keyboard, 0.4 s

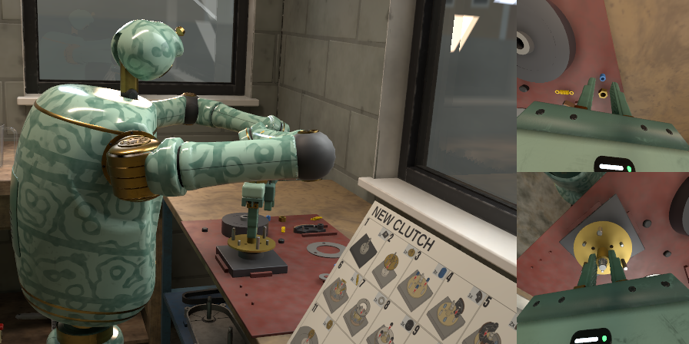R 11 484 1387, 0 100 0, 8 0 100, 21. L 57 517 1711, 0 100 1, 21 -1 98, 28. Base. Camera 571, 1 24 97, 100 -5 0

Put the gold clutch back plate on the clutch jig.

R> f14 x12
